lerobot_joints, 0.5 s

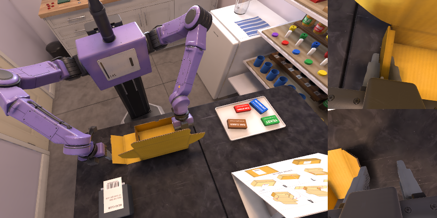R joints 136 36 36 98 -32 -79 69, 521 -237 72, 0 0 -100, -17 -98 0, 52. L joints 134 25 29 109 -87 -34 80, 580 158 26, 52 -9 -85, -17 -98 0, 13. Torso joints 732. Base. Camera 803 0 760, -50 15 -85, 40 91 -7
{"right_j1.pos": 135.9, "right_j2.pos": 35.8, "right_j3.pos": 35.5, "right_j4.pos": 97.9, "right_j5.pos": -32.4, "right_j6.pos": -78.9, "right_j7.pos": 69.0, "right_grip.pos": 56, "left_j1.pos": 134.4, "left_j2.pos": 25.5, "left_j3.pos": 29.5, "left_j4.pos": 109.2, "left_j5.pos": -87.0, "left_j6.pos": -34.2, "left_j7.pos": 79.7, "left_grip.pos": 14, "t1.pos": 732.0, "forward.pos": 0.0, "left.pos": 0.0, "turn_left.pos": 0.0}

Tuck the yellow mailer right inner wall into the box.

{"right_j1.pos": 134.7, "right_j2.pos": 39.5, "right_j3.pos": 32.8, "right_j4.pos": 99.4, "right_j5.pos": -36.7, "right_j6.pos": -75.5, "right_j7.pos": 66.1, "right_grip.pos": 58, "left_j1.pos": 133.7, "left_j2.pos": 24.9, "left_j3.pos": 28.9, "left_j4.pos": 109.3, "left_j5.pos": -91.6, "left_j6.pos": -32.7, "left_j7.pos": 83.5, "left_grip.pos": 9, "t1.pos": 730.7, "forward.pos": 0.0, "left.pos": 0.0, "turn_left.pos": 0.1}
